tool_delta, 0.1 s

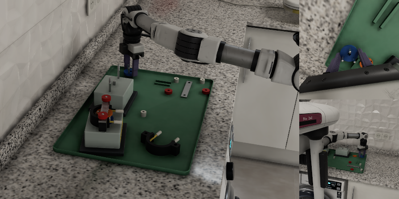R -30 831 1736, 0 100 0, 50 0 -86, 52. Base. Camera 1762, 2 48 88, 100 -5 0

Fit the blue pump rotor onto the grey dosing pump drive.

R492508458500500490490
